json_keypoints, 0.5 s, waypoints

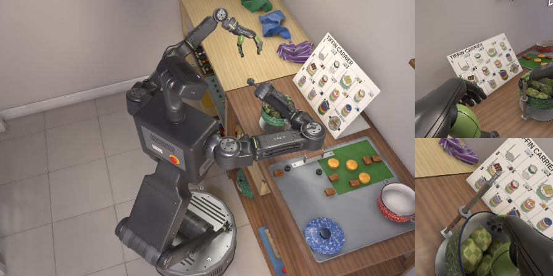R 489 -177 916, -2 -1 -100, 96 -28 -1, 96, tips 13 -9 121, 21 117 118, 4 112 120, -12 117 116, -27 111 97. L 606 40 1068, -23 -39 -89, -60 78 -19, 60, tips 15 -9 125, 21 -85 125, 4 -84 125, -12 -85 122, -27 -87 109. Base. Camera -630 -669 2286, 47 38 -80, 59 -81 -4
{"right": {"points": [491.3, -175.7, 1036.0, 433.7, -160.9, 916.7, 545.1, -193.2, 915.4], "thumb": [13.4, -9.5, 121.3], "index": [21.0, 116.5, 117.8], "middle": [4.1, 112.2, 119.8], "ring": [-12.0, 116.5, 115.6], "little": [-26.5, 111.3, 97.2]}, "left": {"points": [634.4, 86.8, 1174.3, 582.2, 70.8, 1060.1, 630.3, 8.3, 1075.2], "thumb": [15.1, -9.3, 124.5], "index": [20.9, -84.9, 125.4], "middle": [4.1, -84.4, 125.4], "ring": [-12.4, -85.1, 121.6], "little": [-27.2, -86.6, 109.4]}, "base": [0.0, 0.0, 0.000]}

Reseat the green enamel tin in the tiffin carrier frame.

{"right": {"points": [517.2, -193.3, 1149.9, 459.6, -178.3, 1030.7, 570.9, -211.0, 1029.2], "thumb": [14.8, -23.5, 116.0], "index": [21.0, 117.7, 117.3], "middle": [4.3, 118.2, 117.8], "ring": [-12.1, 118.7, 114.6], "little": [-28.0, 115.6, 94.2]}, "left": {"points": [634.6, 86.6, 1174.1, 582.5, 70.7, 1059.9, 630.6, 8.1, 1074.9], "thumb": [14.8, -9.3, 124.5], "index": [20.9, -85.2, 125.1], "middle": [4.1, -84.6, 125.3], "ring": [-12.5, -85.5, 121.6], "little": [-27.2, -86.4, 109.5]}, "base": [-0.1, 0.1, 0.000]}
